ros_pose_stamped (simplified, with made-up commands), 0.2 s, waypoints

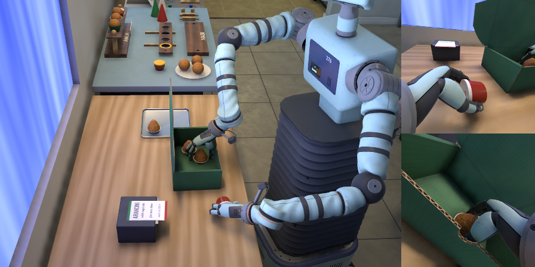R 540 7 21, 0 0 -100, 98 -21 0, 58, tips 12 4 105, 17 74 106, 3 73 105. L 546 263 28, -10 -76 -64, -99 13 0, 46, tips 13 -7 105, 18 -65 106, 3 -65 105. Base. Camera 922 1094 989, -26 -76 -60, -95 30 4
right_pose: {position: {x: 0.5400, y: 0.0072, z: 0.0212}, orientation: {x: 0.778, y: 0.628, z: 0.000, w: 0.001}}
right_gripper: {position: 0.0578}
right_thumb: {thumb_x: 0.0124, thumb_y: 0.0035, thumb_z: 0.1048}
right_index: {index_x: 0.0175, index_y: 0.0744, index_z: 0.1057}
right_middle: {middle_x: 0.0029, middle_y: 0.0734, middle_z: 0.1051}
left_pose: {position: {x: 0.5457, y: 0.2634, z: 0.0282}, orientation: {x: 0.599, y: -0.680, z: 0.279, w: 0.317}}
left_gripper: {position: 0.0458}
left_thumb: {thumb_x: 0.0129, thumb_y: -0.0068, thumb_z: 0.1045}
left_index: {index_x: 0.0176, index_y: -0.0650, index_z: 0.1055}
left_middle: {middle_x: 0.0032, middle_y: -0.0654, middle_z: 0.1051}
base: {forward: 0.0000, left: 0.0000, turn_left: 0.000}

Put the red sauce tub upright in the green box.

right_gripper: {position: 0.0638}
right_thumb: {thumb_x: 0.0125, thumb_y: 0.0009, thumb_z: 0.1047}
right_index: {index_x: 0.0174, index_y: 0.0771, index_z: 0.1056}
right_middle: {middle_x: 0.0030, middle_y: 0.0767, middle_z: 0.1051}
left_pose: {position: {x: 0.5457, y: 0.2633, z: 0.0281}, orientation: {x: 0.599, y: -0.681, z: 0.279, w: 0.317}}
left_gripper: {position: 0.0311}
left_thumb: {thumb_x: 0.0132, thumb_y: -0.0138, thumb_z: 0.1044}
left_index: {index_x: 0.0171, index_y: -0.0604, index_z: 0.1053}
left_middle: {middle_x: 0.0033, middle_y: -0.0634, middle_z: 0.1047}
base: {forward: 0.0001, left: 0.0000, turn_left: 0.000}
